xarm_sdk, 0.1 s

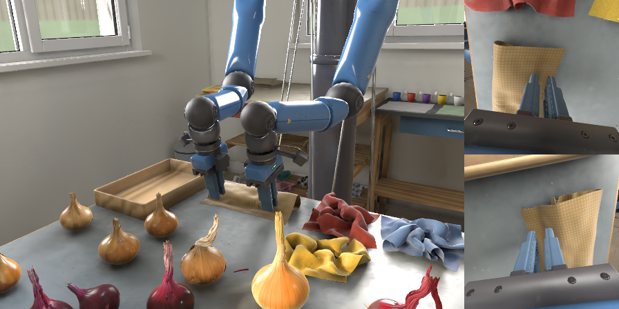R 520 -37 36, -20 -1 -98, -98 -5 20, 14. L 509 116 37, -21 -1 -98, 98 5 -21, 12. Base. Camera 1262 589 452, -75 -58 -31, -60 80 -3
right.set_servo_cartesian([520.3, -36.6, 35.6, 168.3, 0.1, -86.9])
right.set_gripper_position(123)
left.set_servo_cartesian([509.1, 116.2, 36.7, -167.8, -0.1, 93.0])
left.set_gripper_position(113)
base.move(0.0, 0.0, 0.0)

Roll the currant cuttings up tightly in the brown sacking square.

right.set_servo_cartesian([520.3, -36.7, 26.9, 167.8, 0.1, -87.2])
left.set_servo_cartesian([509.6, 116.3, 27.3, -167.3, -0.1, 93.0])
